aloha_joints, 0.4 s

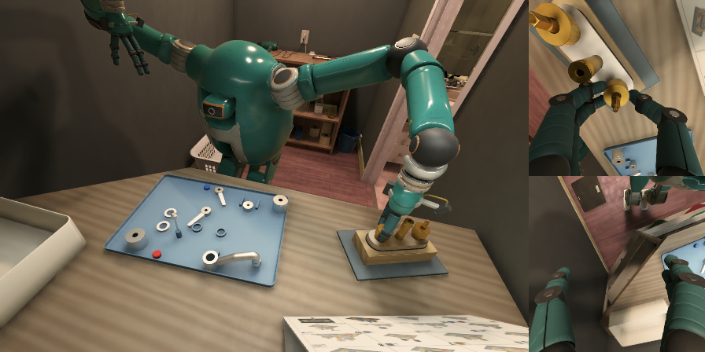R joints 114 88 -46 126 133 -111 -14, 291 -241 310, 0 0 -100, 0 100 0, 126, tips 0 -75 146, 12 74 147, -12 74 147. L joints 75 128 -85 95 -64 70 -21, 268 650 101, -1 1 -100, 100 -3 -1, 27, tips 0 24 145, 12 -21 147, -12 -20 147. Torso joints 447. Base. Camera 753 580 545, -67 -39 -63, -55 83 7
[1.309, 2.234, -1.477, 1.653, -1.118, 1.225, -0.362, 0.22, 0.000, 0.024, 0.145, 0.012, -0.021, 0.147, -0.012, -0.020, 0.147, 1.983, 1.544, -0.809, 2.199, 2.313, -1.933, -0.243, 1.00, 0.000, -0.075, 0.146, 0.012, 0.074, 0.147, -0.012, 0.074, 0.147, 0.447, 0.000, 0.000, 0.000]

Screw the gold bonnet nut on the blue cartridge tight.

[1.291, 2.233, -1.466, 1.651, -1.111, 1.218, 0.133, 0.28, 0.000, 0.027, 0.145, 0.012, -0.026, 0.147, -0.012, -0.024, 0.147, 1.981, 1.544, -0.809, 2.198, 2.311, -1.932, -0.244, 1.00, 0.000, -0.075, 0.146, 0.012, 0.074, 0.147, -0.012, 0.074, 0.147, 0.447, 0.000, 0.000, 0.000]
